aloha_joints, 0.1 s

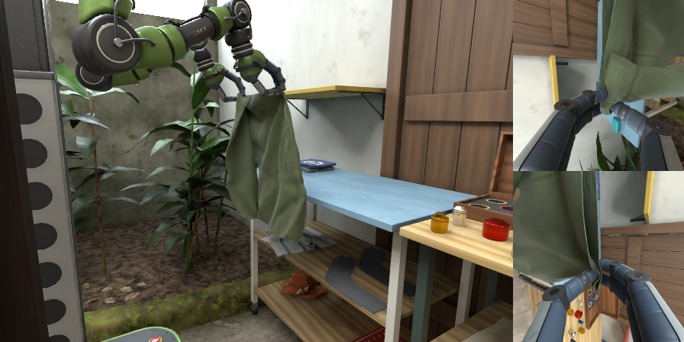R joints -15 -13 130 -3 -97 6, 505 -129 1151, 86 12 -50, 50 7 87, 0, tips 0 -8 146, 12 6 147, -12 4 147. L joints -18 -12 129 -3 -97 9, 505 109 1152, 86 -12 -50, -49 7 -87, 0, tips 0 20 143, 12 5 144, -12 3 146. Torso joints 834. Base. Camera -25 -926 1073, 49 85 -18, 87 -50 0
[-0.322, -0.209, 2.257, -0.059, -1.699, 0.163, 0.00, 0.000, 0.020, 0.143, 0.012, 0.005, 0.144, -0.012, 0.003, 0.146, -0.260, -0.222, 2.268, -0.045, -1.700, 0.107, 0.00, 0.000, -0.008, 0.146, 0.012, 0.006, 0.147, -0.012, 0.004, 0.147, 0.834, 0.000, 0.000, 0.000]

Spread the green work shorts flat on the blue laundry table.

[-0.319, -0.210, 2.258, -0.062, -1.699, 0.160, 0.00, 0.000, 0.002, 0.136, 0.012, 0.019, 0.136, -0.012, 0.019, 0.136, -0.256, -0.224, 2.270, -0.044, -1.699, 0.105, 0.00, 0.000, 0.020, 0.130, 0.012, -0.015, 0.136, -0.012, -0.018, 0.136, 0.834, 0.000, 0.000, 0.000]
